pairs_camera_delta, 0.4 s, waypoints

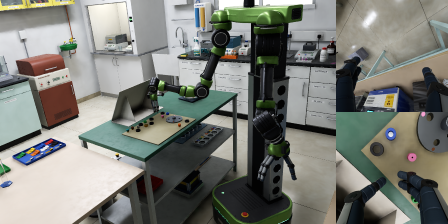R -99 -16 2174, 10 92 37, 31 33 -89, 24, tips 0 -21 145, 12 20 146, -12 20 146. L 451 267 1167, -4 100 2, 98 3 18, 126, tips 0 75 145, 12 -74 147, -12 -74 147. Base. Camera 848, -9 -92 -37

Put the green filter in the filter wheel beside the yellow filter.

R: position x=-68 y=+43 z=-75 rotation rx=+0.1 ry=+0.7 rz=+0.7 thumb thumb_x=+0 thumb_y=+0 thumb_z=+0 index index_x=+0 index_y=+0 index_z=+0 middle middle_x=+0 middle_y=+0 middle_z=+0 | L: position x=+0 y=+0 z=+0 rotation rx=+0.3 ry=-0.2 rz=-0.2 | base forward=+0 left=+0 turn_left=+0.0
